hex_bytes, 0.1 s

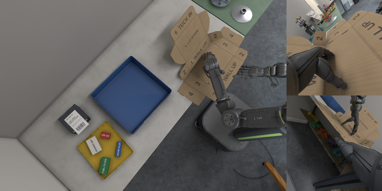R 662 1175 440, -10 99 3, -95 -11 29, 24, tips 47 87 63, 23 120 82, 4 128 87, -14 120 84, -34 103 71. L 409 1133 518, 0 100 3, -33 3 -94, 81, tips 13 10 103, 18 -89 104, 3 -91 105, -10 -90 102, -23 -87 86. Base. Camera 1986, 1 96 26, 100 -1 0

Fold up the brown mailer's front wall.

7E286A766800800800AFD8008008008008008008008008008008008008008008008008008008008008000007F48097F6800800800800800800800800800800800800800800800
